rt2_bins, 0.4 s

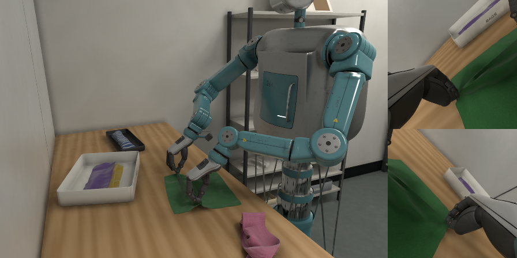R 481 -135 39, 0 0 -100, 100 -7 0, 0, tips 15 48 121, 23 53 124, 4 53 124. L 496 100 39, 0 0 -100, -100 7 0, 0, tips 17 -44 122, 18 -56 125, 5 -50 122. Base. Camera 839 903 532, -37 -89 -29, -92 39 -2

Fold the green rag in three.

0 129 128 125 128 128 128 255 128 128 128 128 128 128 128 128 128 128 128 128 128 128 128 255 128 128 128 128 128 128 128 128 128 128 128 128
